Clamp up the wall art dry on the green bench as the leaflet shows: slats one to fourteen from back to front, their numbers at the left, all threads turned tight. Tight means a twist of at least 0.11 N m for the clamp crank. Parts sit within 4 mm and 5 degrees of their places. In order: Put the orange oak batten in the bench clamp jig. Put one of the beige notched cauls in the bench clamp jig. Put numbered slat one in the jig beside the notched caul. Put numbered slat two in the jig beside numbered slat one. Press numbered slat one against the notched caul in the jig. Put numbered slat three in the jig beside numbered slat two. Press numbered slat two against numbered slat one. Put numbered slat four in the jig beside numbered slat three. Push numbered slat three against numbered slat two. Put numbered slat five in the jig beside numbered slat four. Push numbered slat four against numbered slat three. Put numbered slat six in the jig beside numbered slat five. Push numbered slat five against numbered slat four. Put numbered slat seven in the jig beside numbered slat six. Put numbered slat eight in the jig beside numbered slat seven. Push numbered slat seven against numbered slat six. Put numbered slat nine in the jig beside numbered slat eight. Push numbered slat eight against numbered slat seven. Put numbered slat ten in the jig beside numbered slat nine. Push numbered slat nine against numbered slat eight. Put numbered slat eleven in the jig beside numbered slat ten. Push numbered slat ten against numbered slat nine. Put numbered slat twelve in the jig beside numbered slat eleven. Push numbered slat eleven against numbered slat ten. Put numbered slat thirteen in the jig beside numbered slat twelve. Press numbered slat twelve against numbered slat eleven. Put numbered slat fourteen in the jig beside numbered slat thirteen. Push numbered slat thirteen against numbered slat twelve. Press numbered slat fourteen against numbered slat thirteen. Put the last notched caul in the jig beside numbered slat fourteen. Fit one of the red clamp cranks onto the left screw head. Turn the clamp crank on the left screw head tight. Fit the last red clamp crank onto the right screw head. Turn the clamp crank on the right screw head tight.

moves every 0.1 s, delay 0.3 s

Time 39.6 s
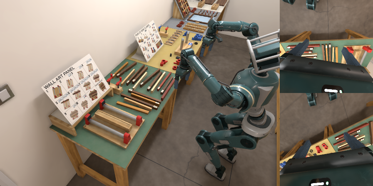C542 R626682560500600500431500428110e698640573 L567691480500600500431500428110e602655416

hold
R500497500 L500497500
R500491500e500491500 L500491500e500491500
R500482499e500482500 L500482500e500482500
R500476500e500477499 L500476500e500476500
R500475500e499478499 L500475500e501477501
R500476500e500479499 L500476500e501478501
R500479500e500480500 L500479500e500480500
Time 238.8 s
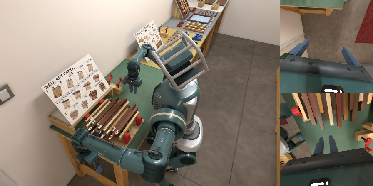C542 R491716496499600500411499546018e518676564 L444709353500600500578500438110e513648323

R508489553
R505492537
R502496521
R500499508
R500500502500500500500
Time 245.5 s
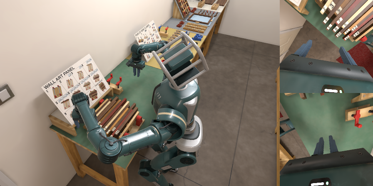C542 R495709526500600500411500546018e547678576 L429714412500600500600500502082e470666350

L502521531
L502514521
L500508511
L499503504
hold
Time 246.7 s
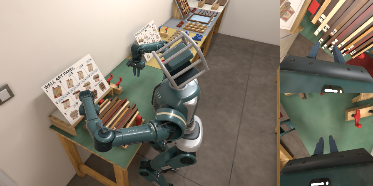C542 R495709526500600500411500546018e547678576 L429726430500600500600500501044e463669362

B498474465
B497469458
B497468455
B497469455
B498471459
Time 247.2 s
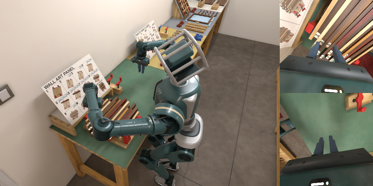C542 R508709542500600500416500555018e564678587 L433726453501600500600500491044e459669383

B498475466
B499482475
L500500499 B499490485
hold
hold
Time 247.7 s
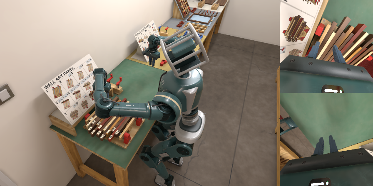C542 R528710562499600500425500566018e590678598 L441726484500600500597500477044e457669411

hold
hold
hold
hold
hold
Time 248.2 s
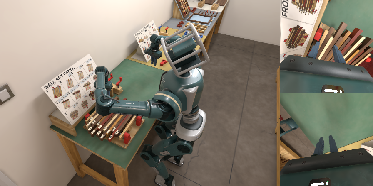C542 R529709563500600500425500566018e591678598 L441726486500600500597500477044e457669412

L501498505
L504495512
L509490528
L514486543
L517487555
L519491561
L520497562
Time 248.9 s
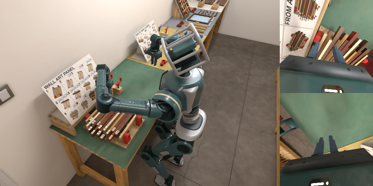C542 R529709563500600500425500566018e591678599 L444723494501600500597499477044e457668423

L520502563
L519508559
L516511552
L510510536
L505507519
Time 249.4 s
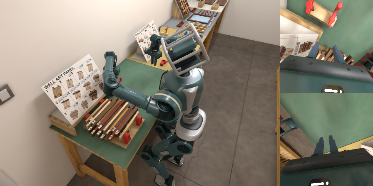C542 R529709563500600500425500567018e591678599 L454721526501600499597499477044e465668455

L501503507
hold
hold
hold
hold
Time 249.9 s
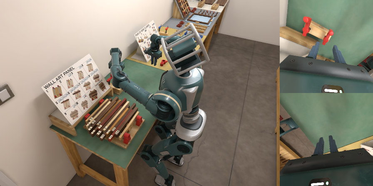C542 R529709563500600500425500566018e591678598 L458724540500600500597500477044e472671466

hold
L499507499499500501496
L499516499
L499527499498500501500
L499534498
L499534499
L499528499
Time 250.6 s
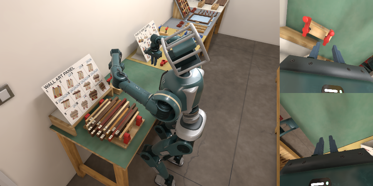C542 R529709563500600500425500567018e591678599 L457729539499600499597500477040e471674466

L500519500
L500509500500501500500
L500503500
hold
hold
